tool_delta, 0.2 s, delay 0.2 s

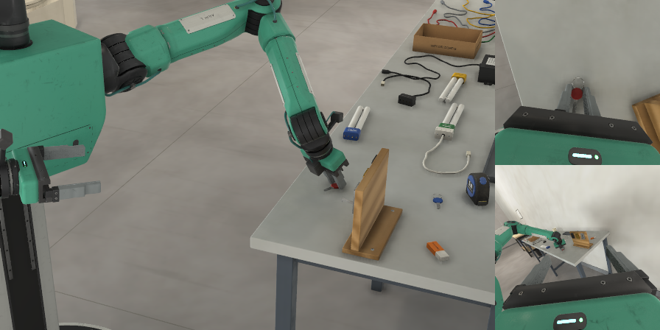R -287 673 1292, 92 7 39, 38 13 -91, 110. L 227 960 1784, 40 86 32, 63 0 -78, 23. Base. Camera 1825, 0 46 89, 100 -1 0

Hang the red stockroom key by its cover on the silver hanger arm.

R500500500500500500500 L504500495500500500495 B500500500
